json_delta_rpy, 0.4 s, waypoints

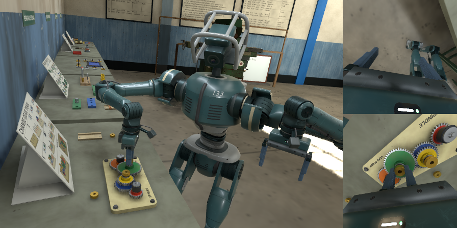R 411 -145 87, 0 -1 -100, 86 51 0, 25. L 272 373 208, -1 0 -100, 0 -100 0, 110. Base. Camera 1051 426 607, -80 -50 -34, -56 82 10

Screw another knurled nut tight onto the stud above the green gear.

{"right": {"position": {"x": 0.1, "y": -0.4, "z": -0.1}, "rotation": {"roll": 0.6, "pitch": -0.3, "yaw": -52.6}, "grip": 0.14}, "left": {"position": {"x": 0.1, "y": -0.5, "z": -0.2}}, "base": {"forward": -0.1, "left": -0.1, "turn_left": 0.0}}
